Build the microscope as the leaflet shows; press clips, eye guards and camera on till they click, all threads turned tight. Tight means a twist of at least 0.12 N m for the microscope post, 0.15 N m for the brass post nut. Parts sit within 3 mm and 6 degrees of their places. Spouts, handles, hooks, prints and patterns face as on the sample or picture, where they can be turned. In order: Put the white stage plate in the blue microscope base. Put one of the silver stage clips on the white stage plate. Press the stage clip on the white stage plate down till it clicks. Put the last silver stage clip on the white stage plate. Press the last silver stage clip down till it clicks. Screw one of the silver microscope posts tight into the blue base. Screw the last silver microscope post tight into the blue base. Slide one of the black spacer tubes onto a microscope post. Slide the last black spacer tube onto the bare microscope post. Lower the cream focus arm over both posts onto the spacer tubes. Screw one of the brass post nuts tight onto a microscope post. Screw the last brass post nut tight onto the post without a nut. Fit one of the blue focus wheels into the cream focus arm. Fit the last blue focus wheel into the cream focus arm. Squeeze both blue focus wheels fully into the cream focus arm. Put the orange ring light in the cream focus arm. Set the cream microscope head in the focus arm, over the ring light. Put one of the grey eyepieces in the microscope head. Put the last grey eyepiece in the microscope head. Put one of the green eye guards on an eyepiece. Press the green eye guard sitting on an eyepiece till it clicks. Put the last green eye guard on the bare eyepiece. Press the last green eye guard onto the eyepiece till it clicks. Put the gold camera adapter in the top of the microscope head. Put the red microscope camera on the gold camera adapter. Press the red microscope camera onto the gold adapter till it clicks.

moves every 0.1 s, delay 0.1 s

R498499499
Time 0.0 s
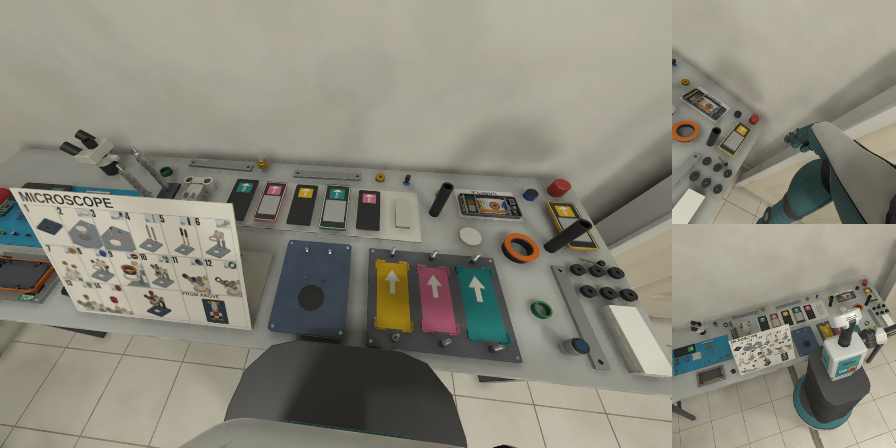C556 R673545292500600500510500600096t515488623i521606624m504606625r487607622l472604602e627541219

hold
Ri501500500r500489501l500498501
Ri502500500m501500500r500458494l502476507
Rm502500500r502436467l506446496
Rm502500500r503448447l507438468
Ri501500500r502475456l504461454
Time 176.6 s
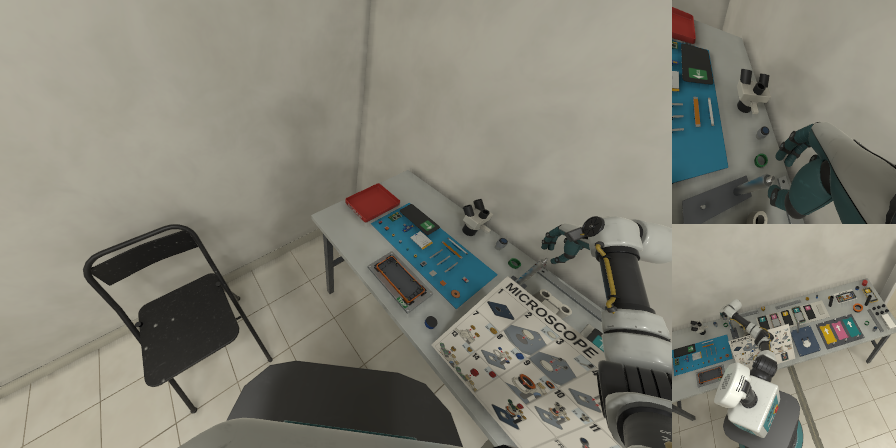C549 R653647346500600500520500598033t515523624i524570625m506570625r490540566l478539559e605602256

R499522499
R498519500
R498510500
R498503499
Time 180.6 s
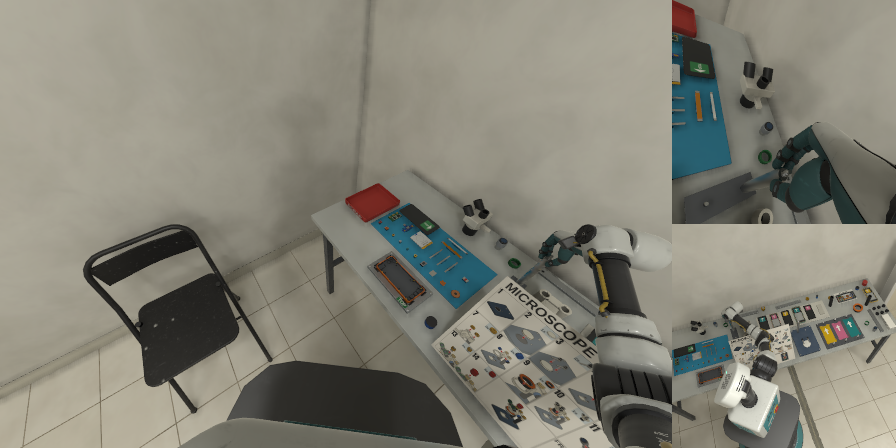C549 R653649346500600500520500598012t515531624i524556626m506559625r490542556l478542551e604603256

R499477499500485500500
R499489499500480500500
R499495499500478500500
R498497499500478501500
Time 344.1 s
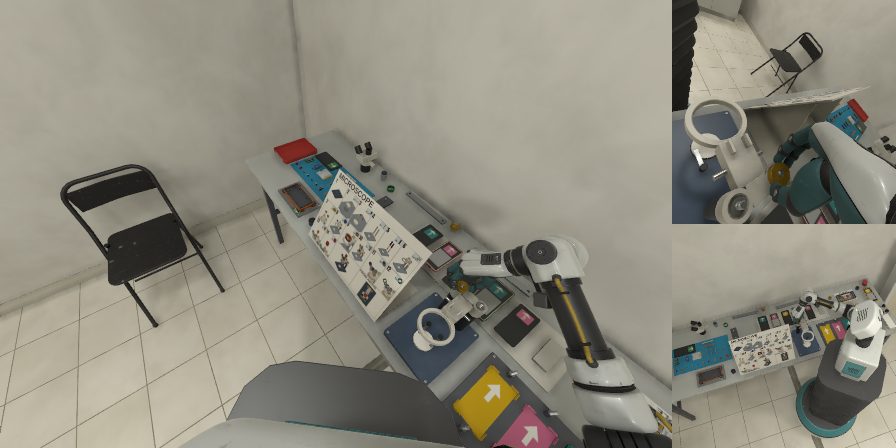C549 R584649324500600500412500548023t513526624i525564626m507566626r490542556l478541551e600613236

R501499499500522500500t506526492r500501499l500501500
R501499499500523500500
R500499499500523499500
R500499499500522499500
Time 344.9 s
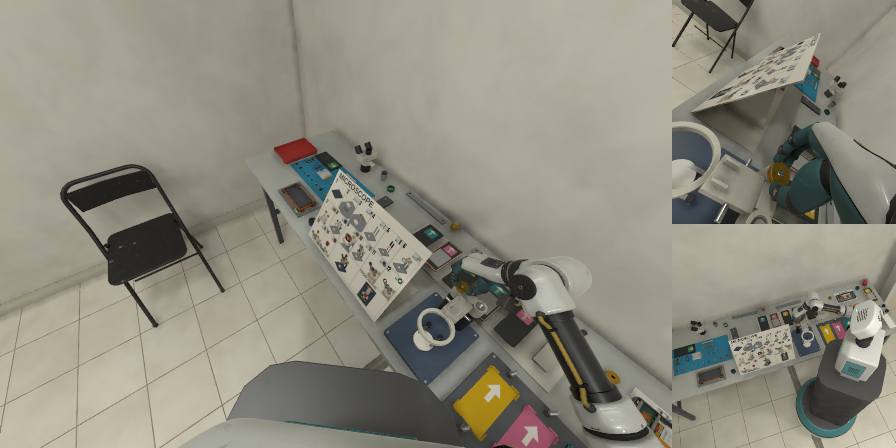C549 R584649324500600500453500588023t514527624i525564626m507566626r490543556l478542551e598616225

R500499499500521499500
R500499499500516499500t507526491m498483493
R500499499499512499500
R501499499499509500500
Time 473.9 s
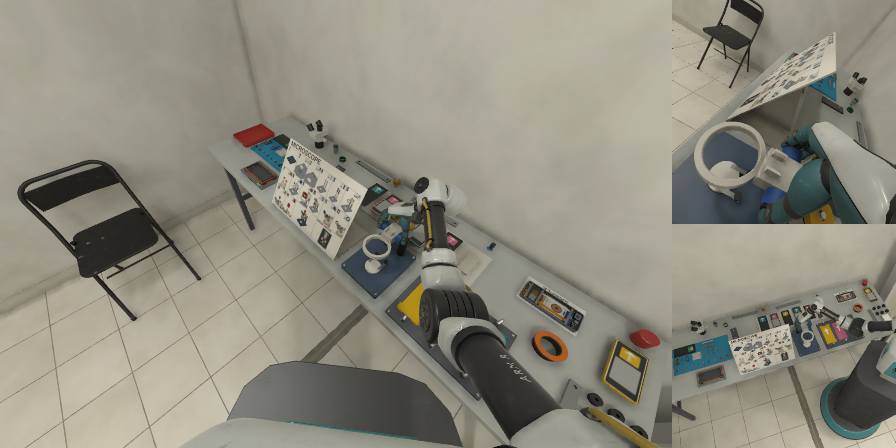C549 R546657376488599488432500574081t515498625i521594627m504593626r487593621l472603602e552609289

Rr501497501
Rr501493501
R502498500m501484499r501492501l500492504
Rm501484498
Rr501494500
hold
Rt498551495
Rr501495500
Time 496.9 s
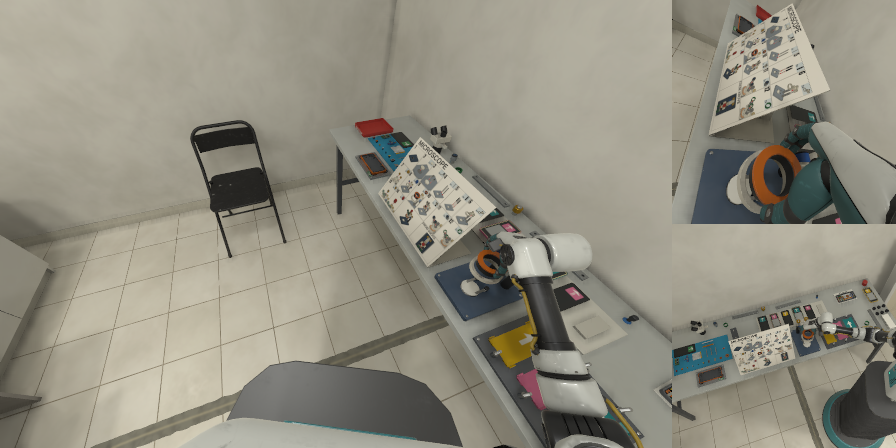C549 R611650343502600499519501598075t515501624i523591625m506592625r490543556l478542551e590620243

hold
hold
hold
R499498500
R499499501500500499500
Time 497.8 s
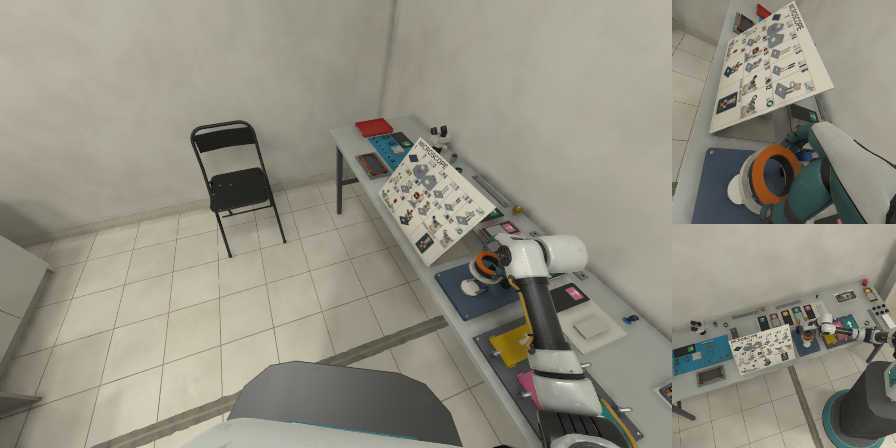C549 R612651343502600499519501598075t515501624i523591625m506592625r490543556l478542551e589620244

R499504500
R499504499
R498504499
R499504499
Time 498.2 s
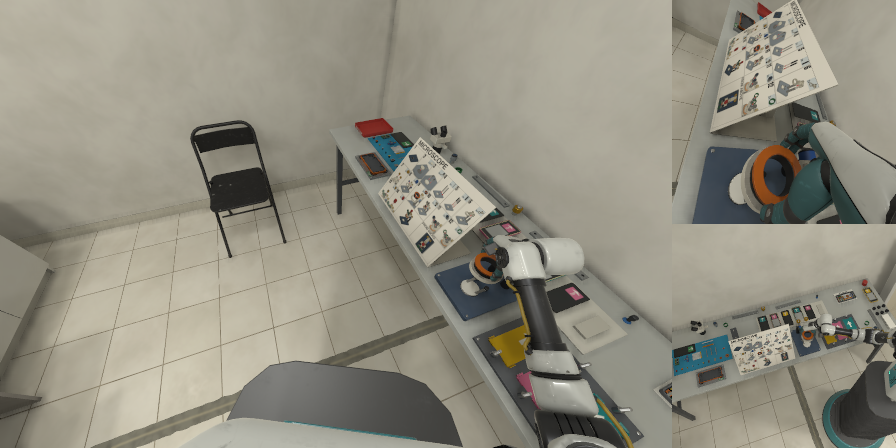C549 R612653343502600499519501598075t515501624i523591625m506592625r490543556l478542551e588621243

R499505500
R499505500
R499504500
R499504499
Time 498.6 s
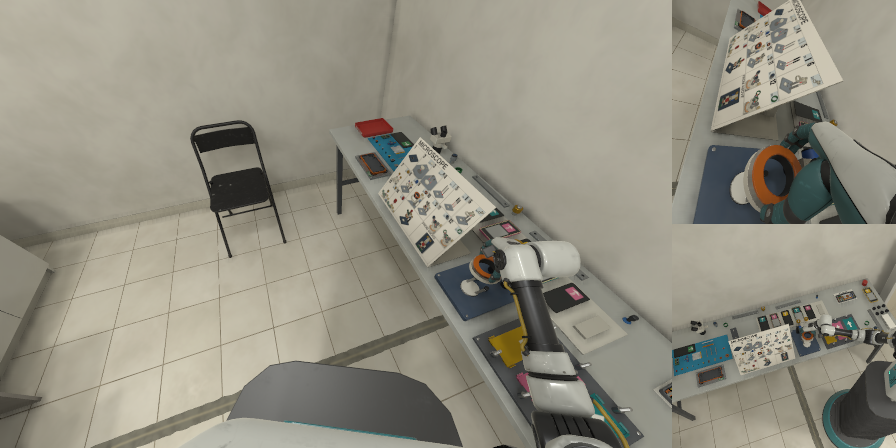C549 R612655343502600499519501598075t515501624i523591625m506592625r490543556l478542551e587621243

R499503499
hold
R499498500500500500500
hold
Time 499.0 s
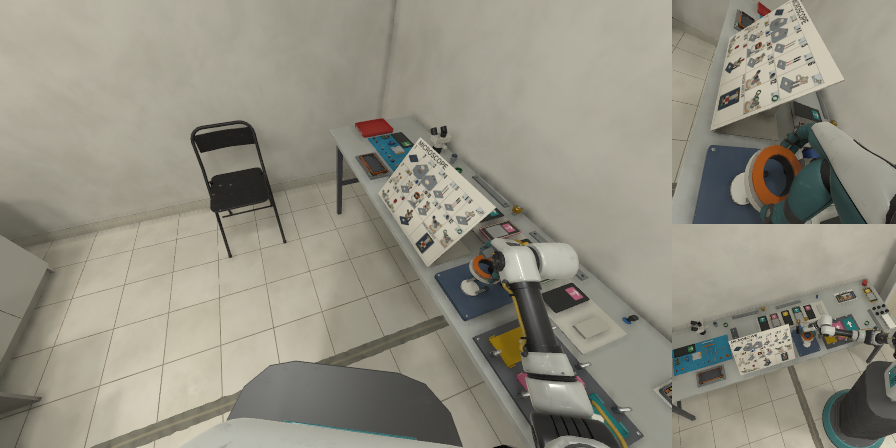C549 R612656343503600500519500598075t515501624i523591625m506592625r490543556l478542551e587622243

hold
hold
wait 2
R499499499t500514501i499492501m501494500
R499499499499501500500t500506501i500497501m500497500
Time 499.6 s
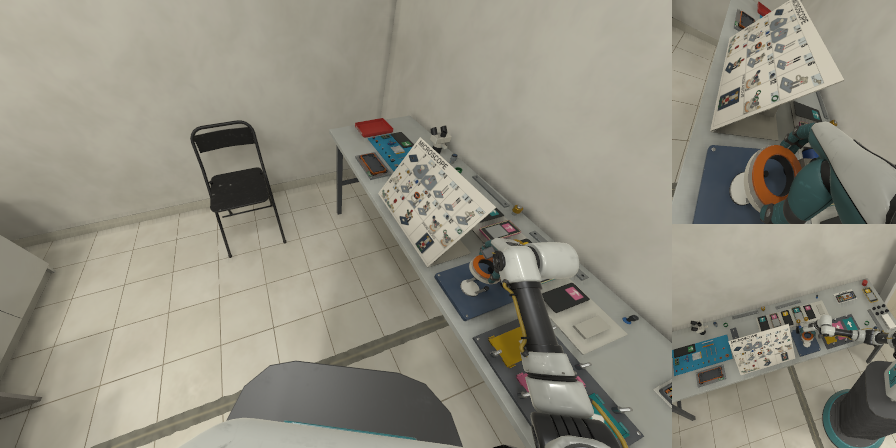C549 R612656343502600500519500598075t515501624i523591625m506592625r490543556l478542551e587621243

Rt500499500i500501500m500501500
Rt500497500i500503500m500503500
Rt500496500i500505500m500505500
Rt500490499i500512499m500511500r500499504l500499503
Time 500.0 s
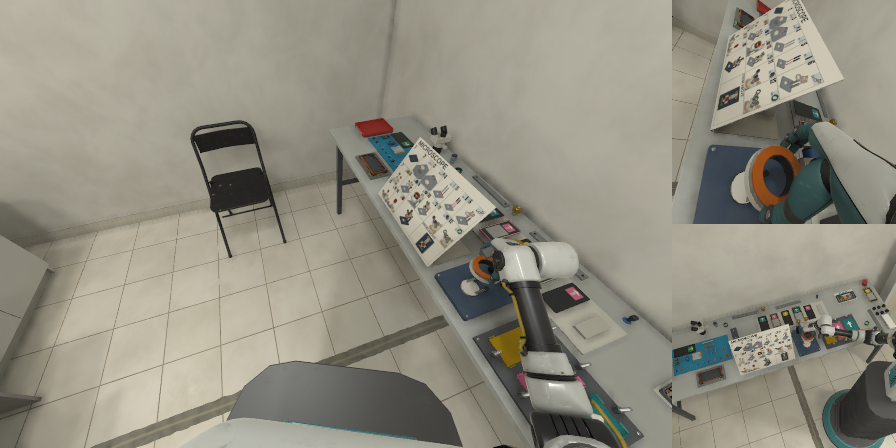C549 R612656343502600499520501598080t515498624i524593625m506594625r490543556l478542551e587622243

Rt500493499
Ri500505500m500505500r500498507l501498506
Rl500499503
Rr500500503
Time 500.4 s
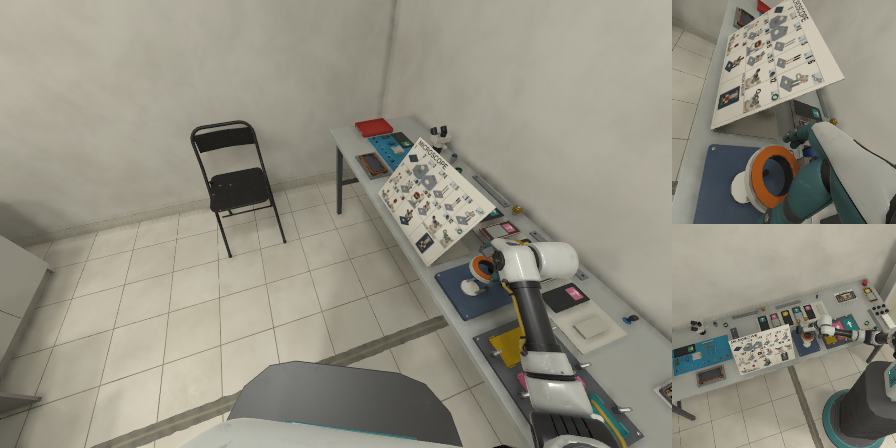C549 R612656343502600499520501598096t515491623i524604625m506603625r490541562l479540556e587622243

Rr500500502l500500502
Rr500500502
hold
Rr500500502l500500502
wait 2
R499490500l501500501
R499482500r500499500
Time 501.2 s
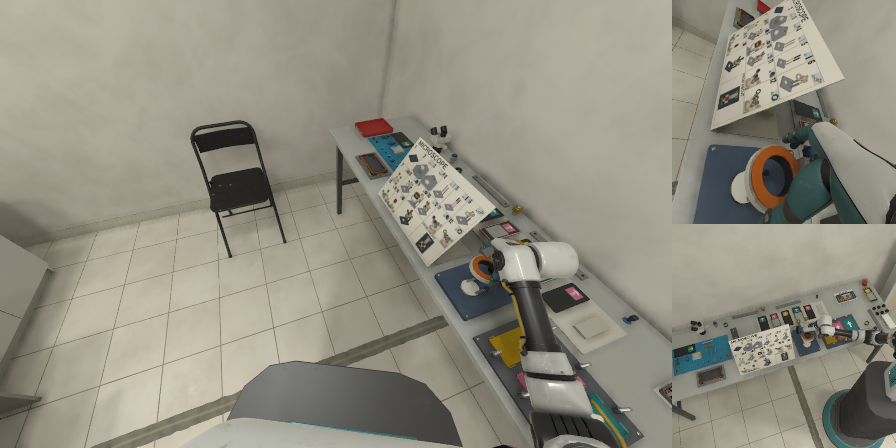C549 R612656343502600499520501598096t515491623i524603625m506603625r490541566l478539559e587622243

R499478500
R499482499
R499489499
hold
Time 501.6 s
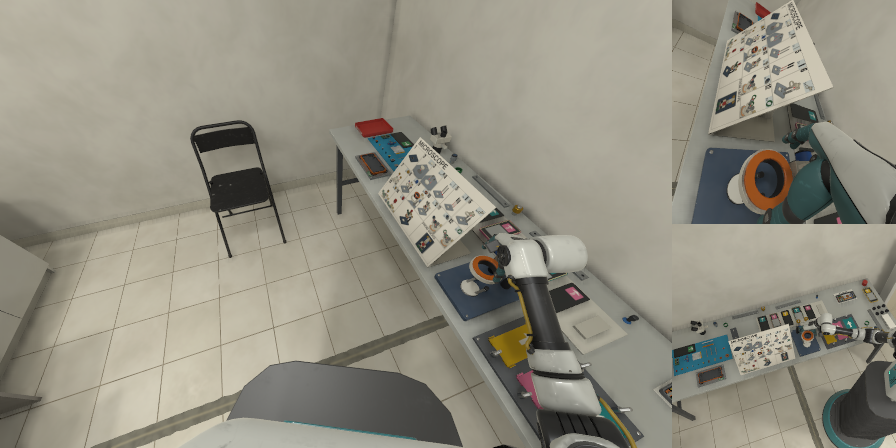C549 R612649343502600499520501598096t515491623i524603625m506603625r490540566l479539560e589620244

R499498500
hold
hold
R501484498500501500500t500515501i500489500m500488500
R505472496500503500500
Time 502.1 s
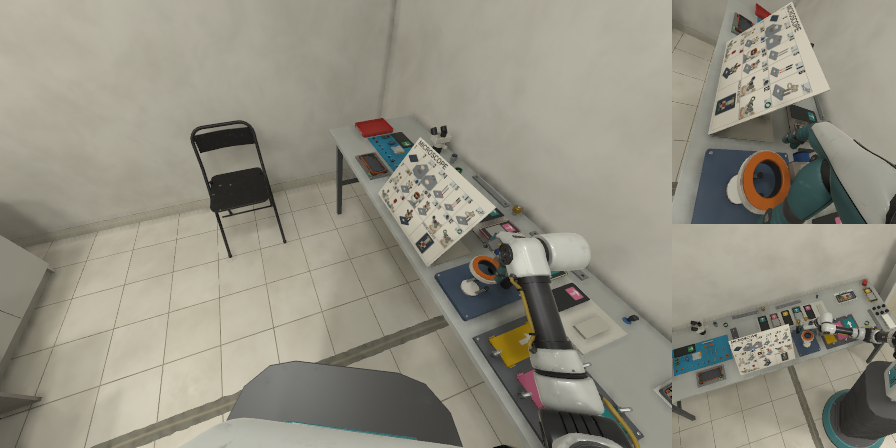C549 R612647343502600499520501598092t515493624i524600626m506600626r490540566l479539560e590619244

R516471492501509500500t500514501i500490500m500489500
R526484487500516500500t500511500i500491500m500488500
R533496483500520500500t500512500i500489500m500488500
R534502482500520500500t500511500i500490500m500488500
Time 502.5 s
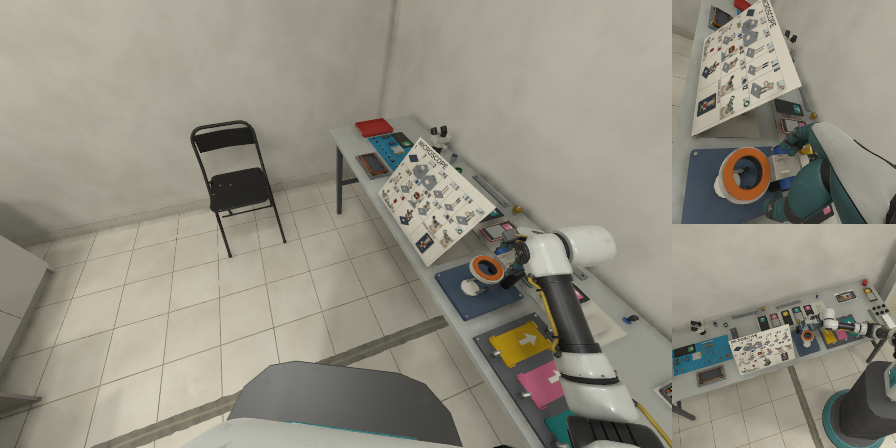C549 R621640339502600499537500593058t515511625i524585626m506584626r490540566l479539560e598614240

R534505482501520500500t500504500i500490500m500495500
R533505483501521500500t500502500i500495500m500496500
R533506483500521500500t500499500i500499500m500499500
R533506483500520500500t501511498i500495499m500493498r500501499l500500499
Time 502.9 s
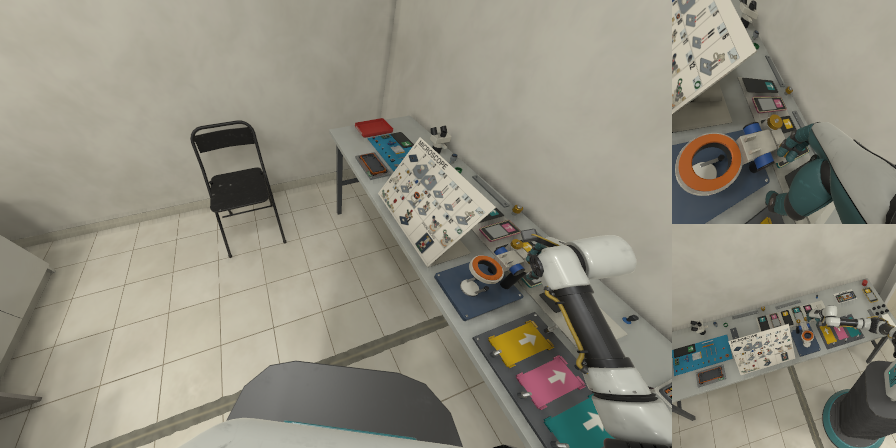C549 R634643332501600499561500580046t515516625i524577626m506577626r490540566l479539560e604610235

R534505483500520500500t500501500i500499500m500499500r500501500l500499500
R534505483500520500500t501510498i500493499m500495499r500500499l500500499
R534505482500521500500t500496501i500501500m500502501r500500501l500500501
R534505482500521499500
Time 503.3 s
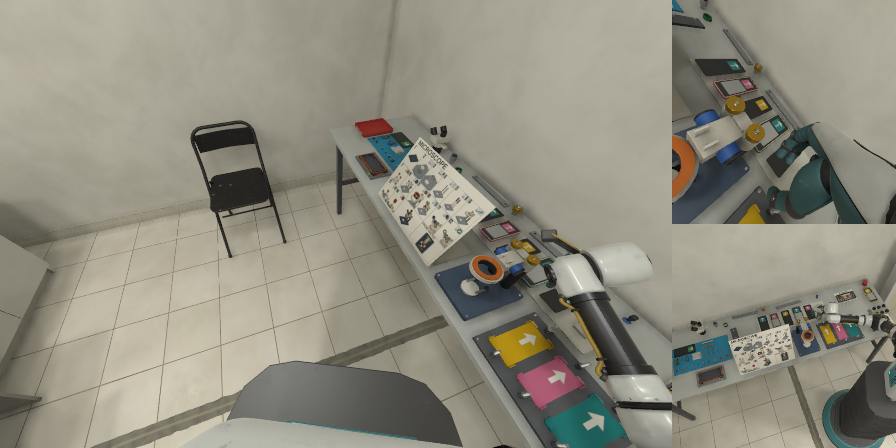C549 R647645326500600499579500561034t515523624i524572625m506573625r490540566l479539559e607606233

R534505482500521499500
R533505483500520500500
R533505483500520500500
R533505483500520500500l500500499
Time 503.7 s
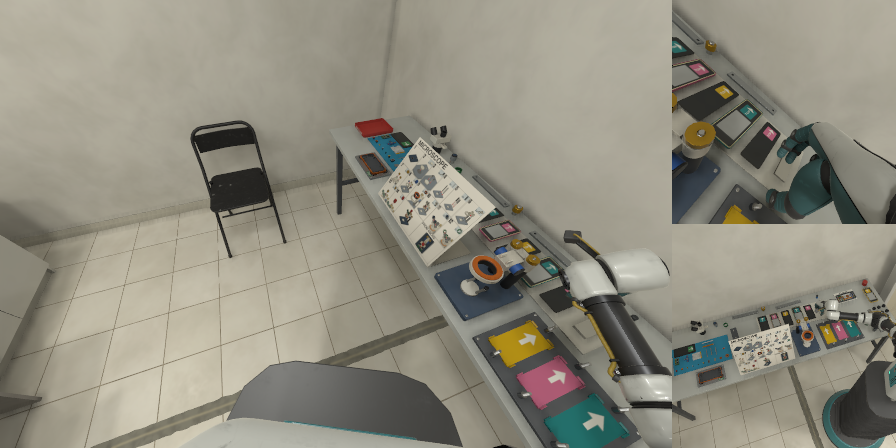C549 R660648319500600499593500537042t515518625i524575625m506575625r490540566l479539560e609604234

R533505483500520499500
R533505483501520499500
R531505484500519500500
R527504486500517500500
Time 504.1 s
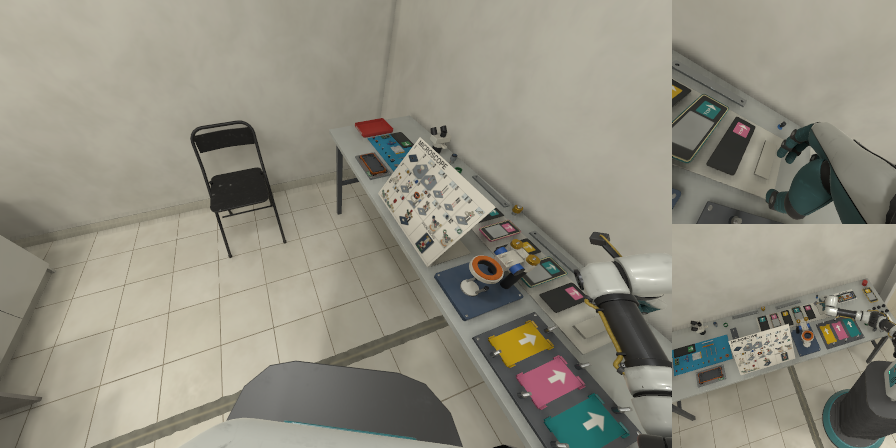C549 R673651313500600500599500511042t515518625i524575625m506575625r490540566l479539559e609603238

R521502490500513500500
R514501492500509499500
R507499495500505499500
hold
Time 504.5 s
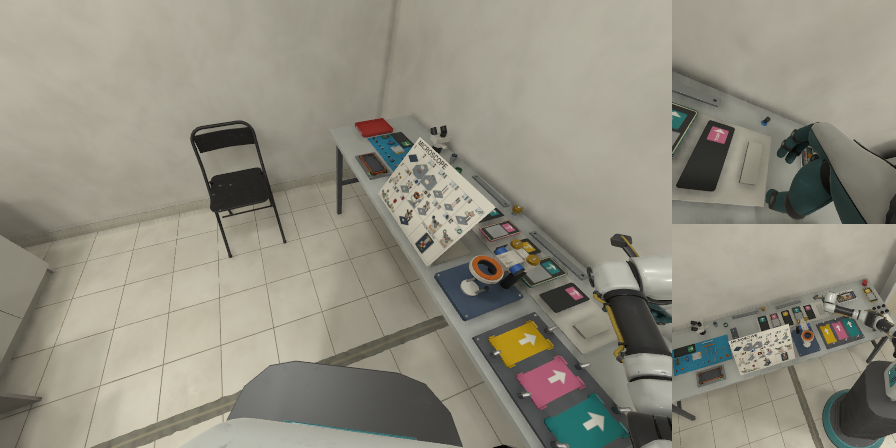C549 R680652310500600500600500498042t515518625i524575625m506575625r490540566l479539559e608603242

hold
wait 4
R498499500
hold
hold
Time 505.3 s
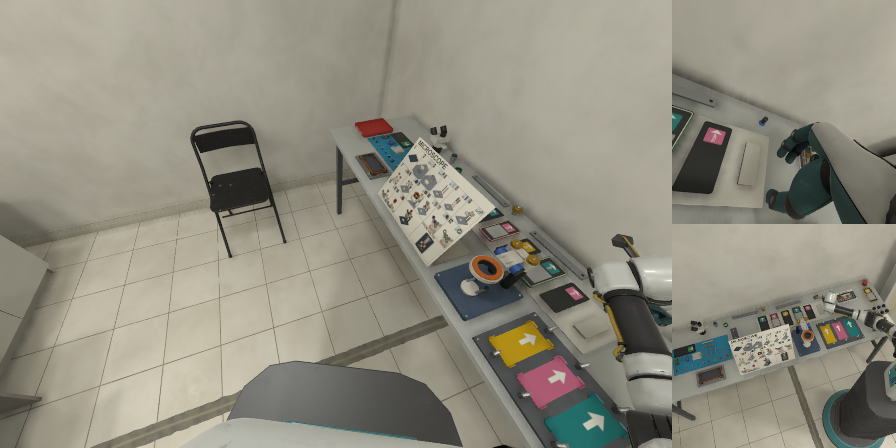C549 R680652309500600500600500497042t515518625i524575625m506575625r490540566l479539559e608603243

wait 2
B501500500
B504501500
B507502500
B511503500
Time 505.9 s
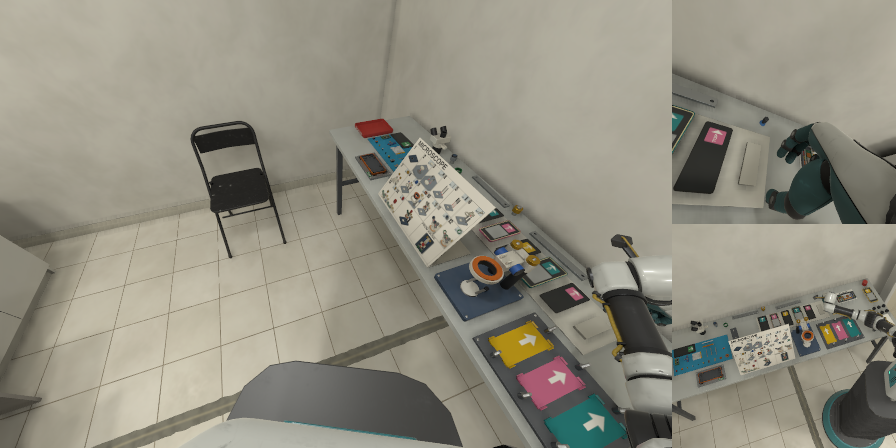C549 R680652310500600500600500497042t515518625i524575625m506575625r490540566l479539559e608603243

R498498501 B514503501
B517504501
B519504501
B522505501
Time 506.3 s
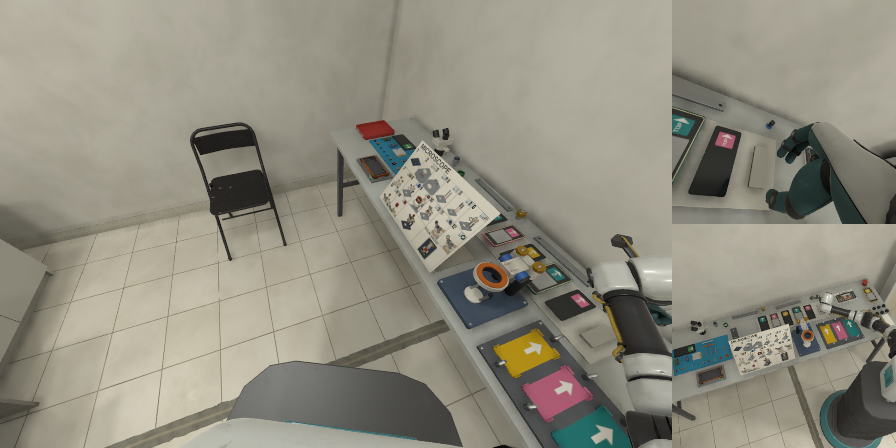C549 R680652309500600500600500497042t515518625i524575625m506575625r490540566l479539559e608603242

B525506501
B528506501
B530507501
B533507501
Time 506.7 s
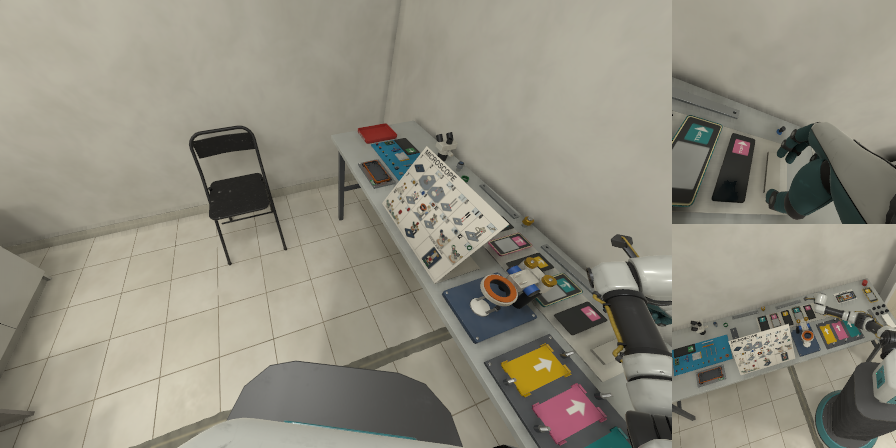C549 R680652309500600500600500497042t515518625i524575625m506575625r490540566l479539559e608603243

B536508501
B538509501
B540510501
B542510502
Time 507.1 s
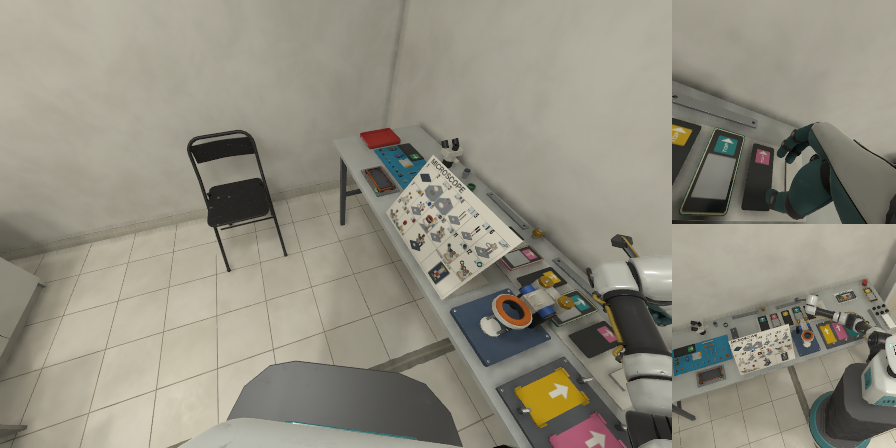C549 R680652309500600500600500497042t515518625i524575625m506575625r490540566l479539559e608603240

B544510502
B546510502
B549511501
B550512502
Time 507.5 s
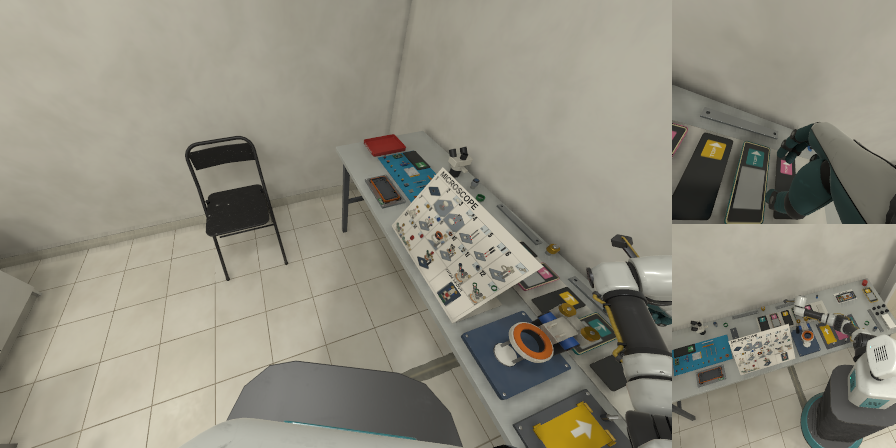C549 R680652310500600500600500497042t515518625i524575625m506575625r490540566l479539559e608603243

B550512502
B552512502
B554512502
B555513502
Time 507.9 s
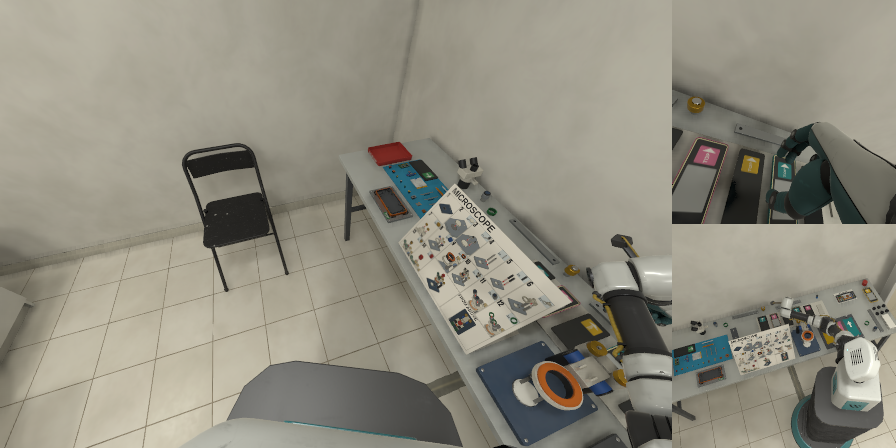C549 R680652309500600500600500497042t515518625i524575625m506575625r490540566l479539559e609603239

B556513502
B556513502
B557513502
B556513502
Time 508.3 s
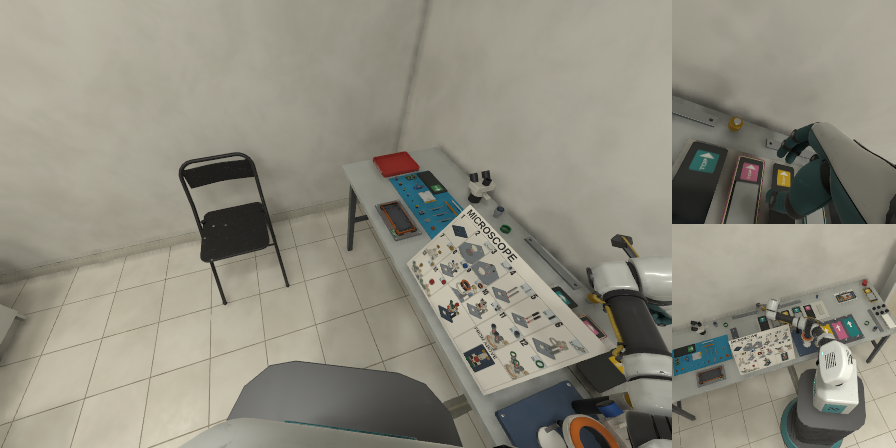C549 R680652309500600500600500497042t515518625i524575625m506575625r490540566l479539559e608603242

B557513502
B557513502
B557513502
B556513502
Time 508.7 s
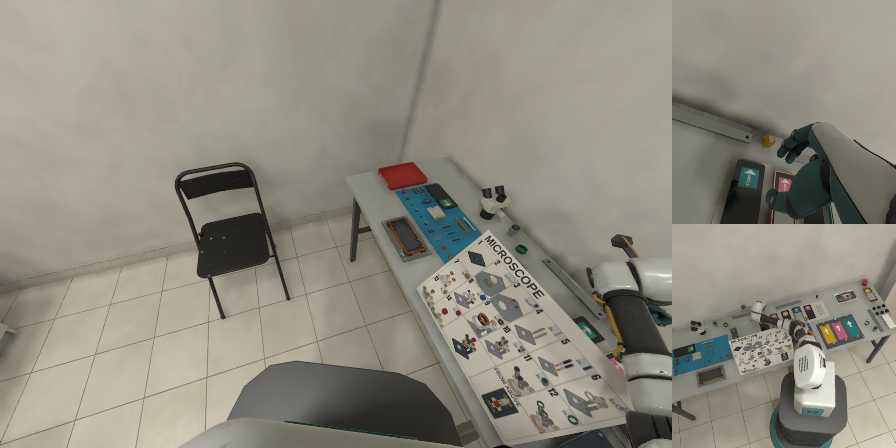C549 R680652309500600500600500497042t515518625i524575625m506575625r490540566l479539559e609603239

B556513502
B556513502
B555513502
B554513502
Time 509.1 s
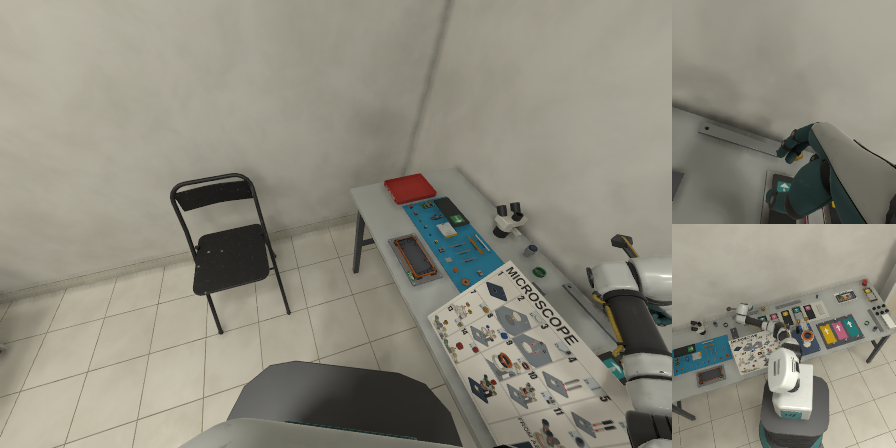C549 R680652309500600500600500497042t515518625i524575625m506575625r490540566l479539559e609603239

B552512502
B551511502
B550511502
B549511502
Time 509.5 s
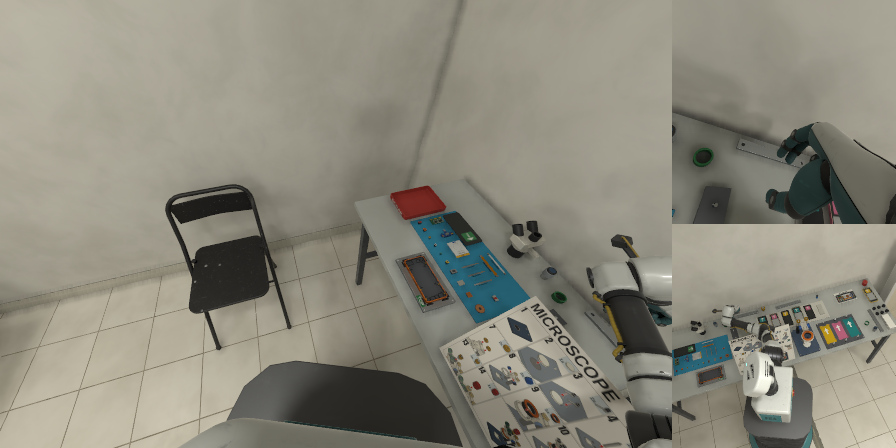C549 R680652309500600500600500497042t515518625i524575625m506575625r490540566l479539559e608603242

B547511502
B545511501
B542510501
B540509501
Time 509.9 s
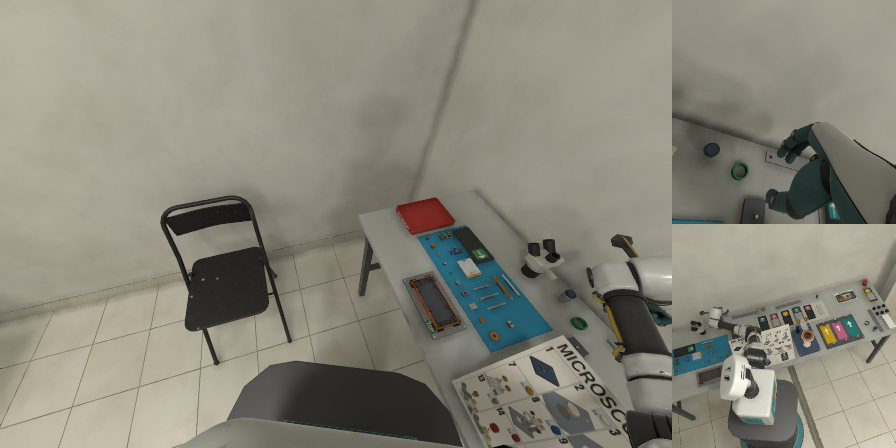C549 R680652309500600500600500497042t515518625i524575625m506575625r490540566l479539559e608603242

B538509502
B537508502
B534508501
B532507501
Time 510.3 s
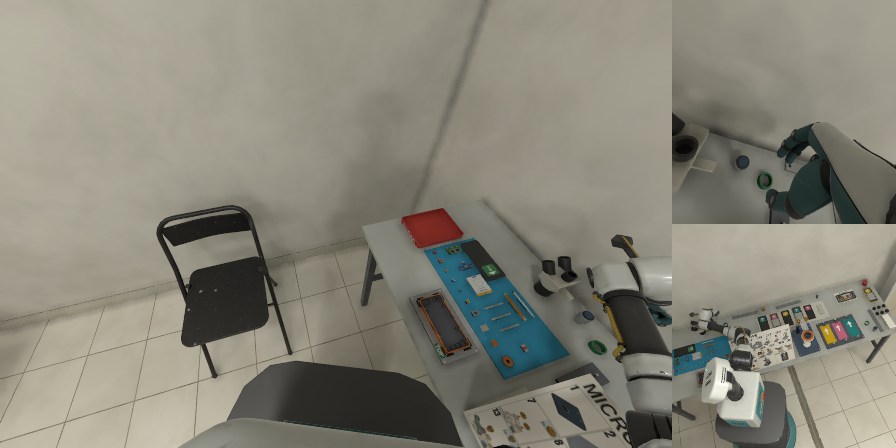C549 R680652309500600500600500497042t515518625i524575625m506575625r490540566l479539559e608603242

B528507501
B526506501
B523505501
B520504501
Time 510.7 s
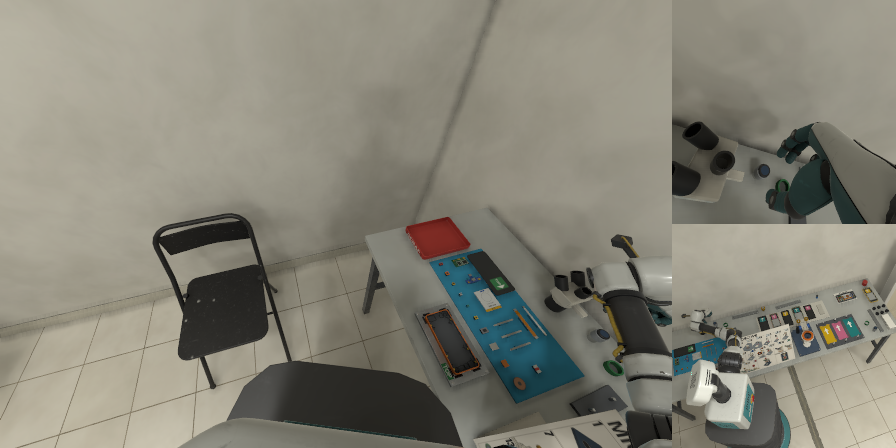C549 R680652309500600500600500497042t515518625i524575625m506575625r490540566l479539559e609603240

B517504500
B514503500
B511503500
B508502501
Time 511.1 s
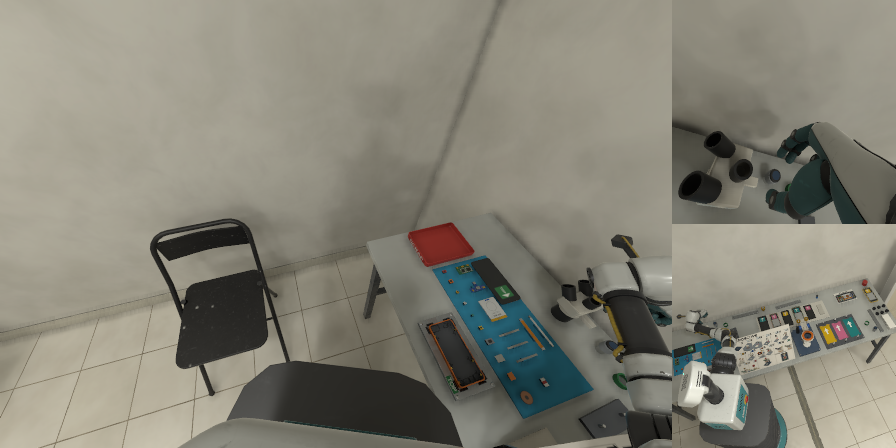C549 R680652309500600500600500497042t515518625i524575625m506575625r490540566l479539559e608603241

B505501500
hold
hold
hold
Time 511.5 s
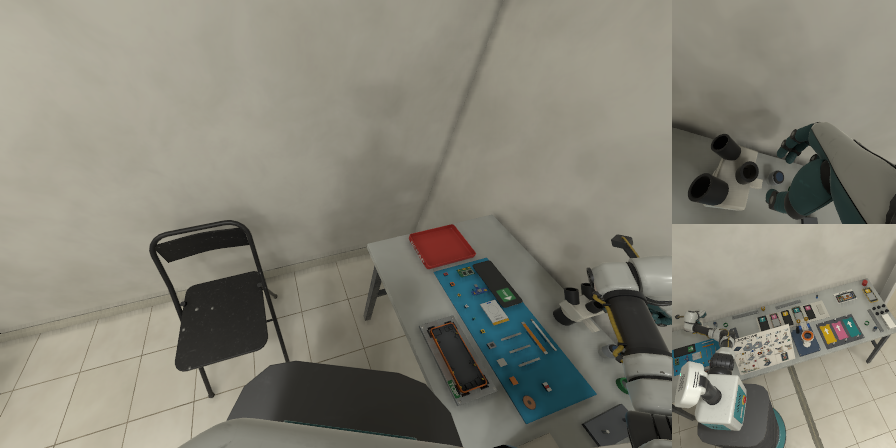C549 R680652309500600500600500497042t515518625i524575625m506575625r490540566l479539559e608603242

hold
hold
hold
hold
